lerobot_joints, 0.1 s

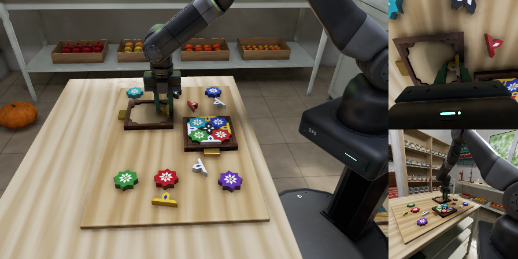R joints 37 58 71 0 50 81, 501 -411 44, 0 0 -100, -89 46 0, 30. Torso joints 466. Base. Camera 839 334 566, -42 -68 -60, -86 51 1
{"j1.pos": 36.5, "j2.pos": 57.8, "j3.pos": 71.2, "j4.pos": -0.4, "j5.pos": 50.4, "j6.pos": 80.9, "grip.pos": 27, "t1.pos": 466.1, "forward.pos": 0.0, "left.pos": 0.0, "turn_left.pos": 0.0}

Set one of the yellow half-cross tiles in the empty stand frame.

{"j1.pos": 36.5, "j2.pos": 57.8, "j3.pos": 71.1, "j4.pos": -0.4, "j5.pos": 50.5, "j6.pos": 80.9, "grip.pos": 41, "t1.pos": 466.2, "forward.pos": -0.2, "left.pos": -0.1, "turn_left.pos": 0.0}
